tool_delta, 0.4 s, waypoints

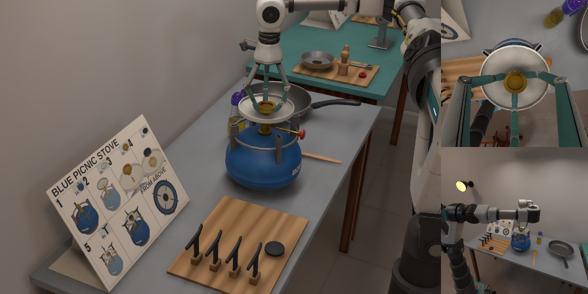R 143 821 1534, 1 100 0, 89 -1 46, 49, tips 0 -29 198, 28 14 199, -27 16 199. Base. Camera 1089, 1 53 85, 100 -1 0

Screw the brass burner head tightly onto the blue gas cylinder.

R499500500500499616485t500522494i465485488m532480488 B500500500
